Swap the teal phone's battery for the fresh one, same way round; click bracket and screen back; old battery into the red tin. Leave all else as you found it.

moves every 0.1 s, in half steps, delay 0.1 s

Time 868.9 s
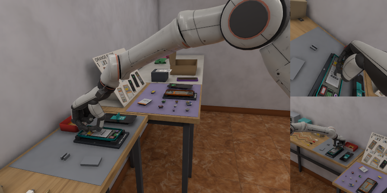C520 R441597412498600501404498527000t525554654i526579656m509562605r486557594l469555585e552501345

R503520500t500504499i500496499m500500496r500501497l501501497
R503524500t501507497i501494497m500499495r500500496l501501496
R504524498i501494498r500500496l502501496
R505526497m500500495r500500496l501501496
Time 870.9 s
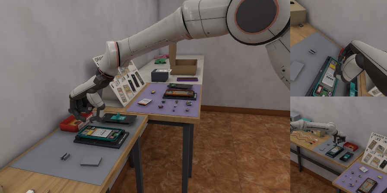C520 R441586412498600501404498527004t524548655i525585657m509561603r486557592l470556584e554499343

R501498498
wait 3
Rt501499501i500501502m500500501
Rt501492508i499513512m500502509
Rt499470521i498534521m498515544
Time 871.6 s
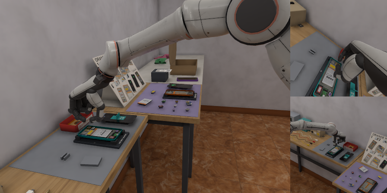C520 R441586411498600501404498527005t524548655i525586658m508561605r486557594l470556584e553499343

Rt498450521i502551518m497555568
Rt500451512i506547507m498573560
Rt498467500i508527498m502565527
Rt498484496i507510497m503539504
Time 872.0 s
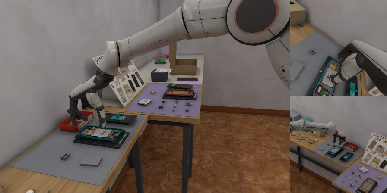C520 R441586411498600501404498527102t523500678i526638680m506608674r486557594l470556584e553499343

Rt498493498m503519499
hold
hold
R504488501502500504500t500511501i501500499m500493500
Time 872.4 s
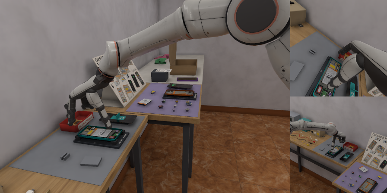C520 R441586411498600501404498527137t521484675i533642679m509648678r486557594l470556584e553499343

R507478504505500507500i501494499m500488500
R512476507511498512500t500512501i501494499m500487500
R515478510516498518500t500512500m500488500
R518484512516500521500t500513500i500494499m500488500
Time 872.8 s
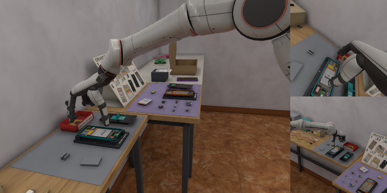C520 R442583413493600505404492526120t521496676i534635679m509638678r486557594l470556584e556496341

R518486512515500520500t500512500i500490499m500488500
R518492512515500517500t500512500i500489500m500488500
R517494511513500516500t500512500i500489500m500488500
R514496509510500513500t500510500i500487500m500488500
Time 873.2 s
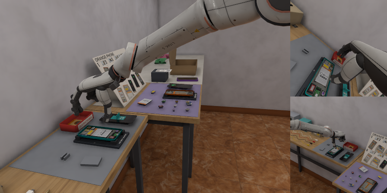C520 R444580416478596517406474524093t522510677i534626678m509623678r486557594l470556584e563491337

R512496510510500510500t500510500i500488500m500488500
R511498509510498510500t500509500i500488500m500488500
R514498511510498510500t500509500i500488500m500488500
R523494526508500509500t500509500i500488500m500488500
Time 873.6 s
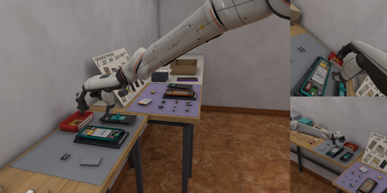C520 R446579419469592524409464521065t521523677i534611678m509608678r486557594l470556584e566489336

R533492542506500508500t500509500i500488500m500488500
R541496557503498503500t500509500i500488500m500488500
R542502563498498496500t500510500i500487500m500490500
R530500548492498491500t500510500i500494500m500495500
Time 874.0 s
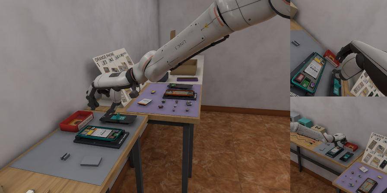C520 R452578428464589529411458518039t522534677i534596678m509593678r486557594l470556584e569489338

R516500528489498488500t500509500i500495500m500497500
R509498520489500486500t500502499i500497499m500497499r500500499
R508500519488500483500t499500500i500498500m500499500r500501500
R508500519487500481500t500501500i500499500
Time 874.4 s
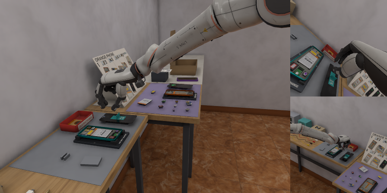C520 R457579436472594521407468520021t522545677i534587678m509586678r486557594l470556584e567493344

R509504523484500479500t500507498i499497499m500498499r500501498l500500499
R513508526482500478500t500503500i499500500m500501500r500500501l500499501
R513512529481500476500t500504499i500498499m500498499r500500499l500499500
R513520526484500482500t500498501i501502501m500502501r500500501l501500501
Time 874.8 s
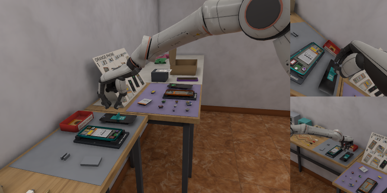C520 R459581440487599509404486522016t522548675i533585677m509585677r486557593l469556584e563499352

R512528520490500487500t500501500i500499500m500499500l501500500
R510524510t500498501i500502501m500501501
R503516503
Ri500501500
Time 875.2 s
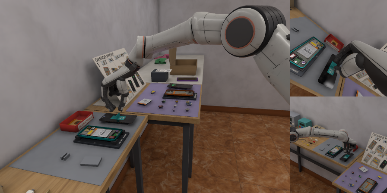C520 R462586444498600500403498523017t521548676i533585678m509585677r486557594l470555585e558507359

R501502498m500501500
hold
hold
hold
